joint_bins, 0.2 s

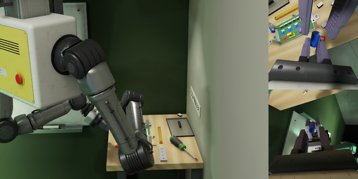R joints 14 20 -42 113 52 -72 -66, 377 13 131, 5 71 -71, -90 -28 -34, 30. L joints -11 6 -17 117 35 -63 112, 380 52 92, 45 -65 -61, -89 -28 -36, 17. Torso joints 512. Base. Camera -758 -1237 884, 67 66 -34, 70 -72 -2

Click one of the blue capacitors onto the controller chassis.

128 125 126 123 126 131 127 82 128 128 128 128 128 128 128 30 128 128 128 128
